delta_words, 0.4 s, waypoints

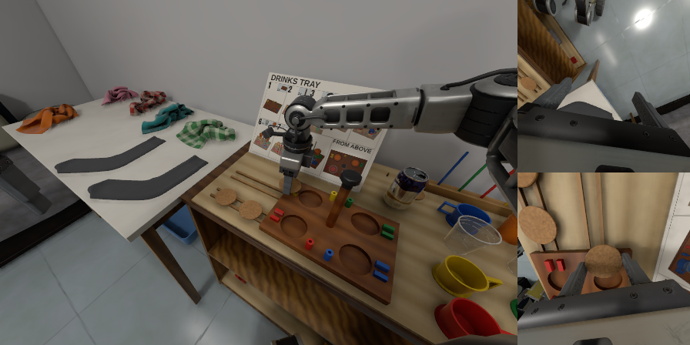R 93 376 387, 0 100 0, 38 0 92, 64. L -359 199 148, 0 100 0, -98 0 -22, 110. Base. Head -13 41. Camera 442, 0 66 75, 100 0 0

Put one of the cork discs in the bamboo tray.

R right 58 down 2 near 28 ccw 3 close 10 L right 1 up 1 tipaway 0 B500500500
